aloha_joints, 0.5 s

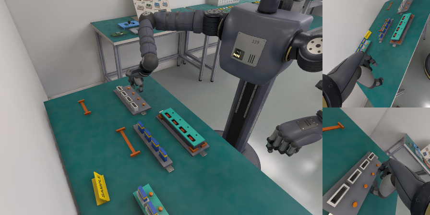R joints 84 59 -102 114 60 -108 146, 451 -361 52, 0 0 -100, 0 -100 0, 10, tips 17 28 106, 18 63 107, 6 43 74, -10 40 66, -21 39 60. L joints 47 93 -42 126 100 -58 -9, 410 316 183, -1 1 -100, -74 67 2, 27, tips 15 -18 124, 15 -76 125, 7 -43 74, -10 -40 66, -21 -39 59. Torso joints 646. Base. Camera 919 356 646, -51 -57 -64, -75 66 1
[0.828, 1.617, -0.731, 2.205, 1.748, -1.006, -0.162, 0.28, 0.015, -0.018, 0.124, 0.015, -0.076, 0.125, 0.007, -0.043, 0.074, -0.010, -0.040, 0.066, -0.021, -0.039, 0.059, 1.470, 1.026, -1.772, 1.994, 1.052, -1.876, 2.546, 0.10, 0.017, 0.028, 0.106, 0.018, 0.063, 0.107, 0.006, 0.043, 0.074, -0.010, 0.040, 0.066, -0.021, 0.039, 0.060, 0.646, 0.000, 0.000, 0.000]

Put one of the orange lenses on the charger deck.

[0.832, 1.615, -0.726, 2.203, 1.751, -1.015, -0.160, 0.28, 0.015, -0.018, 0.124, 0.015, -0.076, 0.125, 0.007, -0.043, 0.074, -0.010, -0.040, 0.066, -0.022, -0.039, 0.060, 1.449, 1.048, -1.805, 1.901, 1.065, -1.833, 2.597, 0.09, 0.018, 0.030, 0.106, 0.017, 0.064, 0.107, 0.006, 0.044, 0.075, -0.010, 0.041, 0.066, -0.021, 0.039, 0.060, 0.644, 0.000, 0.000, 0.000]
